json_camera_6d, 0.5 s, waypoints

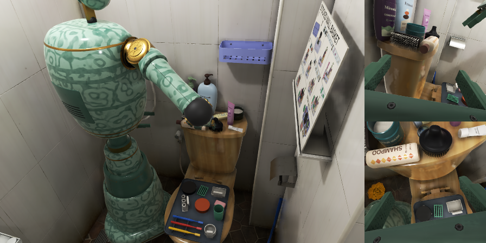R 102 22 1295, 23 32 92, 95 11 -28, 106. L -188 -12 1521, 99 0 -13, -11 61 -79, 106. Base. Camera 1228, -7 -80 -60
{"right": {"position": [0.102, 0.022, 1.295], "rotation": [0.186, -0.942, 0.278, 0.955, 0.106, -0.278], "gripper": 0.106}, "left": {"position": [-0.188, -0.012, 1.521], "rotation": [-0.075, -0.795, -0.602, -0.106, 0.606, -0.788], "gripper": 0.106}, "base": [0.000, 0.000, 0.000]}

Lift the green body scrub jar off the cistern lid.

{"right": {"position": [0.107, 0.104, 1.360], "rotation": [0.211, -0.936, 0.281, 0.953, 0.133, -0.272], "gripper": 0.106}, "left": {"position": [-0.180, 0.071, 1.583], "rotation": [-0.075, -0.795, -0.602, -0.106, 0.607, -0.788], "gripper": 0.106}, "base": [0.000, 0.000, 0.000]}
